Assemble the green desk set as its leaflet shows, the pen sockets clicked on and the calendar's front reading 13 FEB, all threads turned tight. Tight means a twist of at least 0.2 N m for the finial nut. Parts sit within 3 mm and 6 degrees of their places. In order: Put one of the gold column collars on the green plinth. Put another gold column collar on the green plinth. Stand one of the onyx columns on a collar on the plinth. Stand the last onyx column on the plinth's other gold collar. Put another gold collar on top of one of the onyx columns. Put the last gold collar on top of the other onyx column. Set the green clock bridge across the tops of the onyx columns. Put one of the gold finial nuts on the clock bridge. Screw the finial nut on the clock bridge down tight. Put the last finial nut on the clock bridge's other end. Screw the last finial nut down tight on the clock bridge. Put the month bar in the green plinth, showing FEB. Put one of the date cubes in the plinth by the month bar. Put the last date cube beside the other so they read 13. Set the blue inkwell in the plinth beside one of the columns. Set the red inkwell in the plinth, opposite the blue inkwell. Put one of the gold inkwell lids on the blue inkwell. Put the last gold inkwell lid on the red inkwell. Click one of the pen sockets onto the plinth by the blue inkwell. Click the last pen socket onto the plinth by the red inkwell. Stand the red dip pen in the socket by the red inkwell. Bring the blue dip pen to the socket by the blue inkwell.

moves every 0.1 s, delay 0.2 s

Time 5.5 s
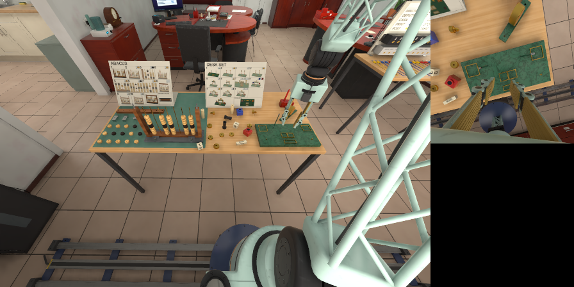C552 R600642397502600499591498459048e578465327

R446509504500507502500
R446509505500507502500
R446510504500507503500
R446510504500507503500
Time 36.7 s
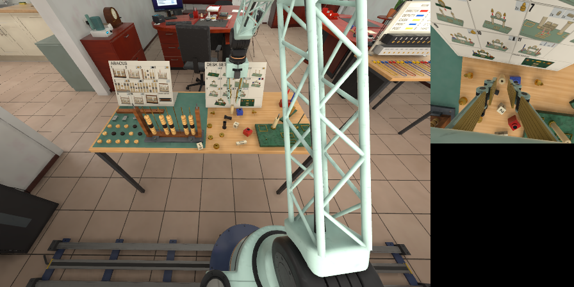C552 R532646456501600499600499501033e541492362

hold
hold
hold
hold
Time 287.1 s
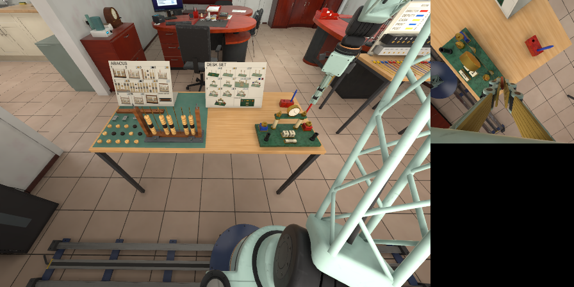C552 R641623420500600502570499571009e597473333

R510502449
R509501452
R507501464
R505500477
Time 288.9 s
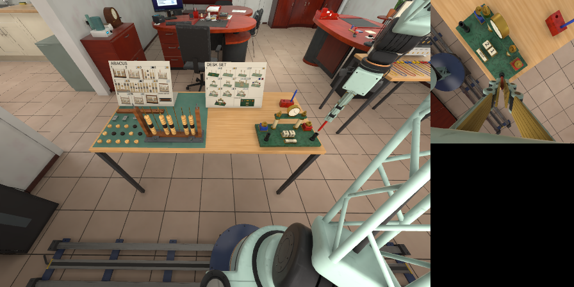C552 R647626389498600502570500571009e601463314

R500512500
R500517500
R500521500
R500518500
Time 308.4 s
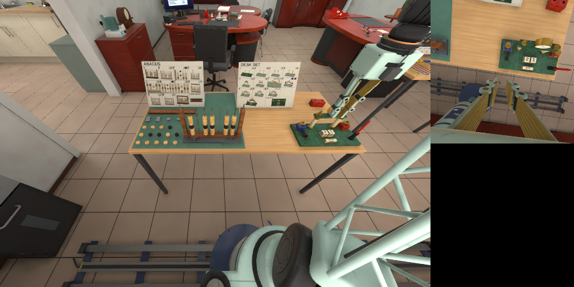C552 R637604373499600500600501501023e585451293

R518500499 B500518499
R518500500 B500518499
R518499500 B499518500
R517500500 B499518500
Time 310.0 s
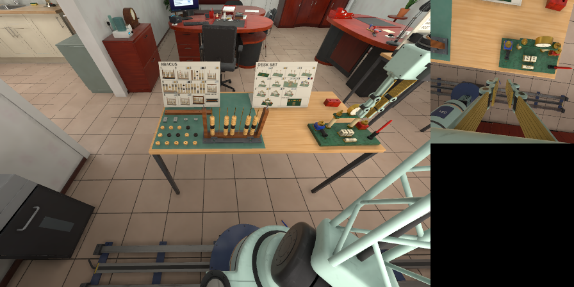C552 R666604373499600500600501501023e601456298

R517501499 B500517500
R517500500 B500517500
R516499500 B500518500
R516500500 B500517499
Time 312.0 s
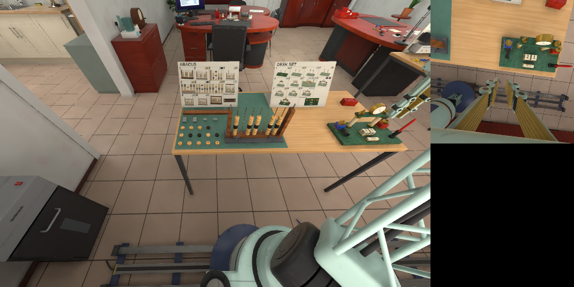C552 R699604372499600500600501501023e621466302

R512501500 B499513500
R512500499 B499513499
R511500500 B500512499
R511501500 B500512500
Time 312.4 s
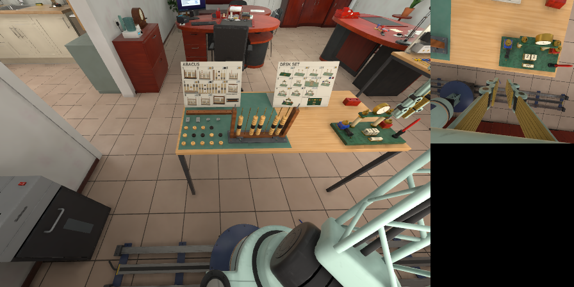C552 R705604372499600500600501501023e624468303

R512500500 B500512500
R511499500 B500512500
R511501500 B499511499
R510500499 B499510499
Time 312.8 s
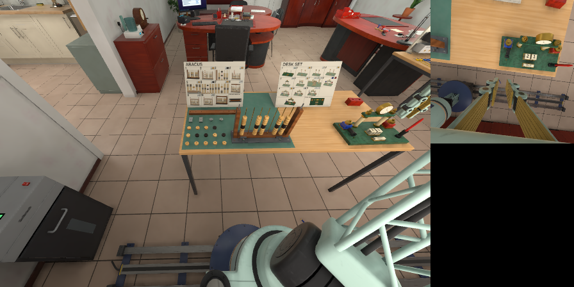C552 R710604372499600500600501501023e627471304

R510500500 B500510500
R509500501 B500510500
R509500500 B500509500
R509500500 B500509500
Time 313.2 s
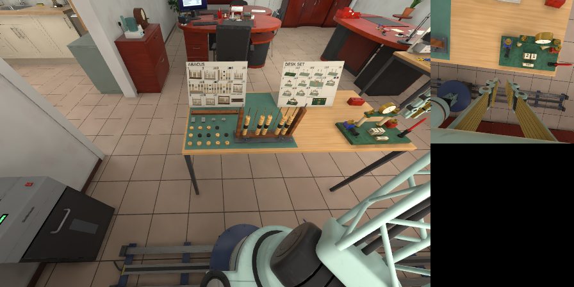C552 R714604372499600500600501501023e630472304

R508501500 B499508500
R507500499 B499508499
R508500499 B500508499
R507500501 B500508500
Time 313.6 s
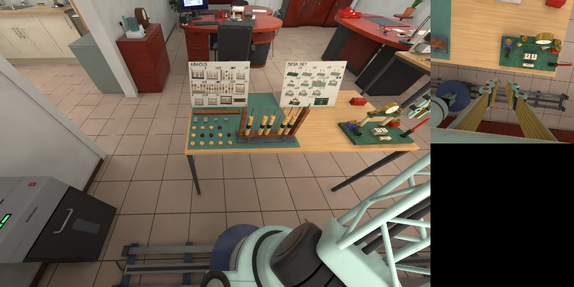C552 R718604372499600500600501501023e632474305

R507500500 B500507500
R506500500 B500506500
R506501500 B500506500
R505500500 B500506500
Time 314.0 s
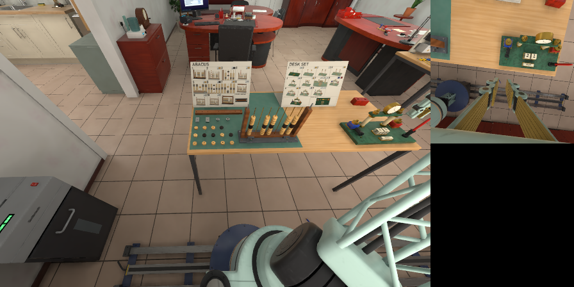C552 R721604372499600500600501501023e634475305

R504500500 B500505500
R504500500 B499505500
R505500500 B499504500
R504500500 B500504500
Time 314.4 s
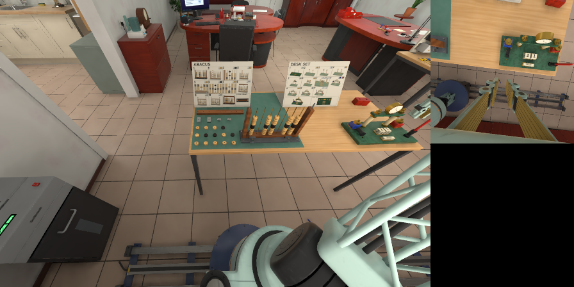C552 R723604372499600500600501501023e636476305

R503501501 B501503500
R502500500 B500503500
R503500500 B499503500
hold
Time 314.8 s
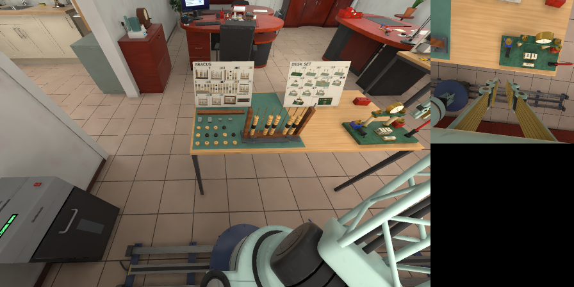C552 R724604372499600500600501501023e637477306

R501500501 B501501499
B500501500
R501499500
R501499499
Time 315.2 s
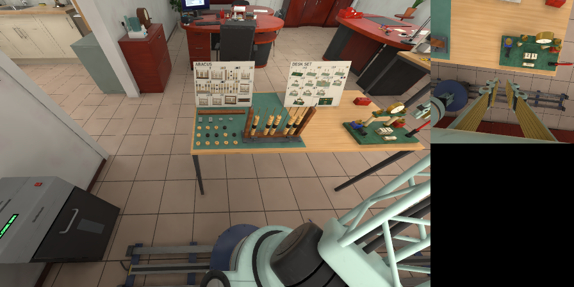C552 R725604372500600500600500501023e637477306

hold
hold
hold
hold
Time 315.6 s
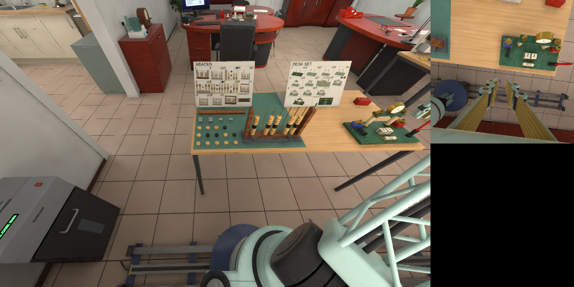C552 R726604372500600500600500501023e637477306

R500502502500506500511
R501504505500512500500
R501507509501520500500
R501508511501526500500
R501509513501529499500
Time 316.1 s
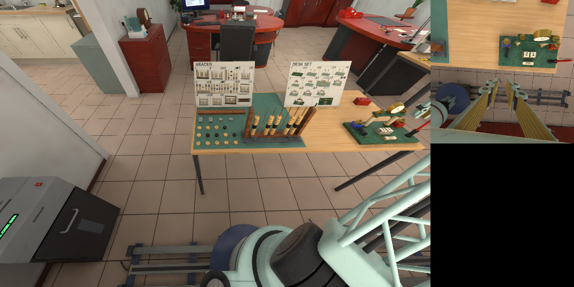C552 R726605373500600500600500492030e638478307

R501510513501530499500
R501510513502530499500
R502510513502530499500
R502510513501531499500
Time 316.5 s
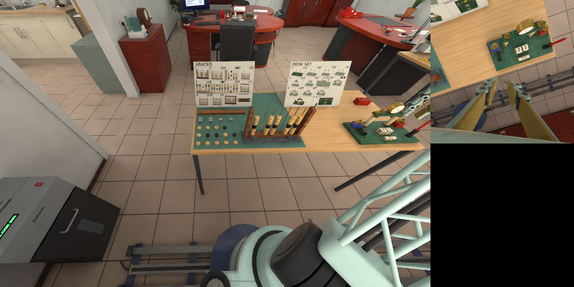C552 R726609378500600501588500452034e639481310

R501510513501531499500
R501510513501530499500
R501509513501530498500
R502509513501530498500
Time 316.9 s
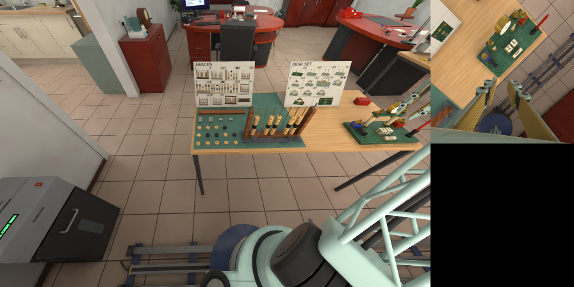C552 R727613383502600502557500418034e640483313

R501509513501530498500
R502510513501530498500
R501511513501531499500
R501510512500531499500
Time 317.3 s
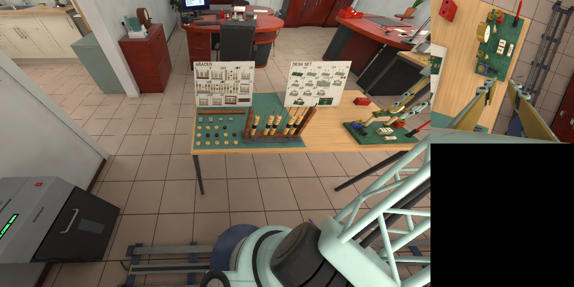C552 R728617390505600501510500400034e641487319

R502510512500530498500
R501511513500530498500
R501511513500530498500
R501511513500530499500
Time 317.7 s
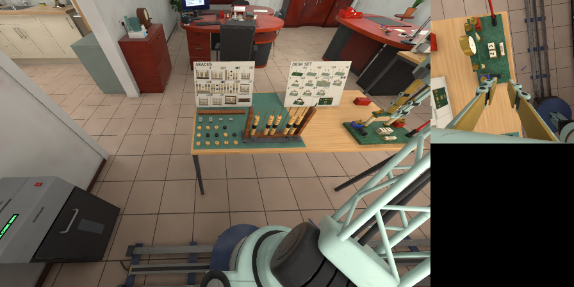C552 R728621394506600498470500405034e642491323

R501511511499530499500
R502512511499530499500
R501512511499530499500
R501512511499530499500
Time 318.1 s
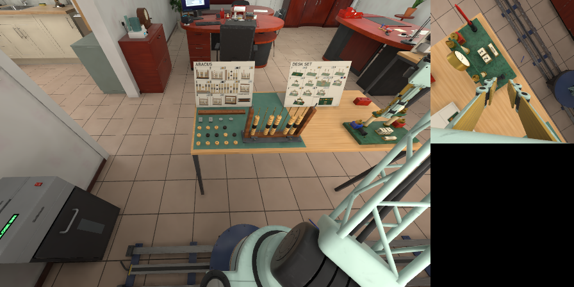C552 R729626400506600493427500432034e645500331

R500512511499530499500
R501514510499530499500
R501515507499529499500
R501516504500525499500
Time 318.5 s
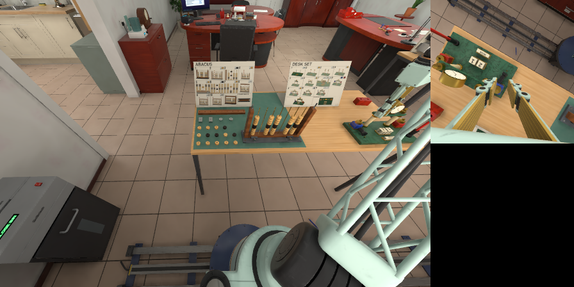C552 R729631405503599489404500471034e648508337

R500518502500520500500
R500525499500511500500
R500530497
R499527497
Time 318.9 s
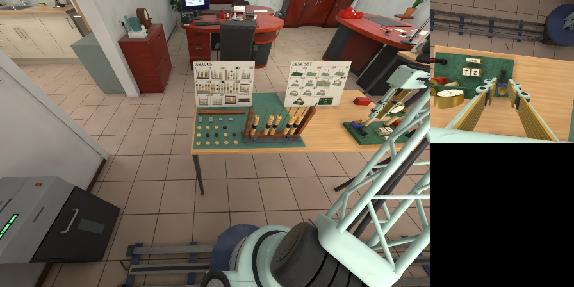C552 R729639407499599487400500506034e651514340

R500520498
R500510499
hold
hold
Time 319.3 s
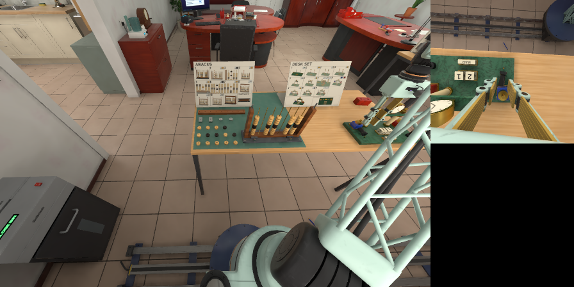C552 R729649406499599487400500506034e653517341

hold
R500510499500501500500
R500520498
R500528497
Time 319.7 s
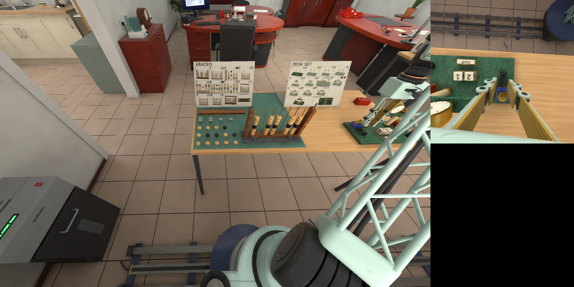C552 R729650405500599488400500506034e653517341

R500527497
R500521498
R499513498
R500505499
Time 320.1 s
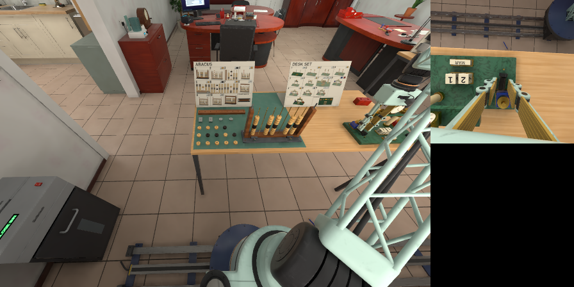C552 R729661404499599487400500507034e655522342

R500502500
hold
R500500500500500500477
hold
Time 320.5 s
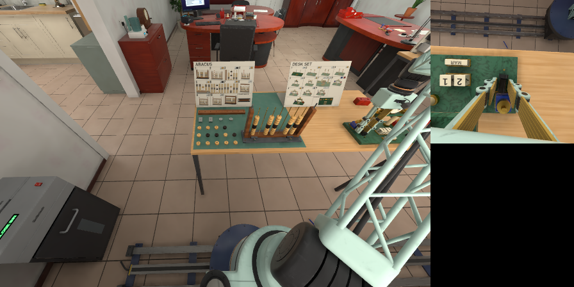C552 R729663404499599487400500507034e655522342

hold
hold
hold
hold
